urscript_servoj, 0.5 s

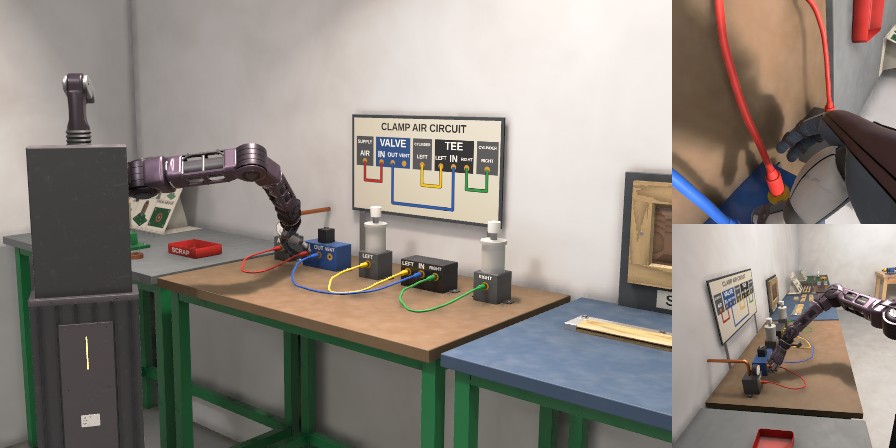R joints 63 118 -102 91 -52 16 77, 223 -655 50, 13 -67 -73, 83 48 -30, 52, tips 13 7 104, 20 72 105, 5 72 105, -8 34 55, -18 33 49. Torso joints 687. Base. Camera -2198 -71 549, 95 -27 -16, -28 -96 0
servoj([1.1022, 2.0571, -1.7841, 1.5943, -0.9010, 0.2739, 1.3437])
rq_move(89)
set_thumb([0.013, 0.007, 0.104])
set_index([0.020, 0.072, 0.105])
set_middle([0.005, 0.072, 0.105])
set_ring([-0.008, 0.034, 0.055])
set_little([-0.018, 0.033, 0.049])
set_torso([0.687])
set_base([0.000, 0.000, 0.0000])

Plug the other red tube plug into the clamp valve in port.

servoj([0.7339, 2.2985, -1.5206, 1.9642, -0.9266, 0.1402, 1.5508])
rq_move(95)
set_thumb([0.012, 0.008, 0.104])
set_index([0.020, 0.070, 0.105])
set_middle([0.005, 0.071, 0.105])
set_ring([-0.009, 0.034, 0.055])
set_little([-0.018, 0.033, 0.050])
set_base([0.000, 0.000, -0.0008])
